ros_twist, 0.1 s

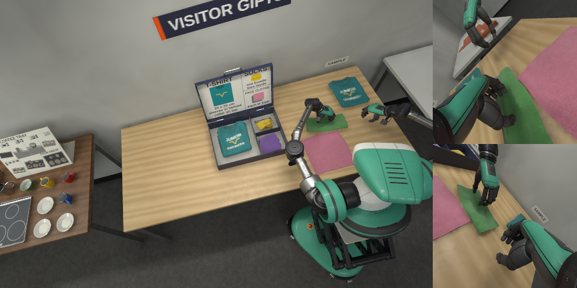R 505 -265 916, 7 3 -100, 91 40 8, 29, tips 15 25 124, 21 68 125, 4 69 125, -12 69 121, -28 70 109. L 595 -57 856, 0 0 -100, 17 98 0, 54, tips 15 -12 124, 21 -81 126, 4 -81 125, -13 -81 121, -28 -84 109. Base. Camera -147 583 2270, 48 4 -87, -21 -96 -16

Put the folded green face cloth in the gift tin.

right_twist: {linear: {x: 0.000, y: 0.000, z: 0.000}, angular: {x: 0.00, y: 0.00, z: 0.00}}
right_gripper: {position: 0.029}
right_thumb: {thumb_x: 0.000, thumb_y: 0.000, thumb_z: 0.000}
right_index: {index_x: 0.000, index_y: 0.000, index_z: 0.000}
right_middle: {middle_x: 0.000, middle_y: 0.000, middle_z: 0.000}
right_ring: {ring_x: 0.000, ring_y: 0.000, ring_z: 0.000}
right_little: {little_x: 0.000, little_y: 0.000, little_z: 0.000}
left_twist: {linear: {x: -0.008, y: -0.032, z: -0.048}, angular: {x: 0.05, y: -0.06, z: -0.06}}
left_gripper: {position: 0.054}
left_thumb: {thumb_x: 0.000, thumb_y: 0.000, thumb_z: 0.000}
left_index: {index_x: 0.000, index_y: 0.000, index_z: 0.000}
left_middle: {middle_x: 0.000, middle_y: 0.000, middle_z: 0.000}
left_ring: {ring_x: 0.000, ring_y: 0.000, ring_z: 0.000}
left_little: {little_x: 0.000, little_y: 0.000, little_z: 0.000}
cmd_vel: {linear: {x: 0.000, y: 0.000}, angular: {z: 0.00}}
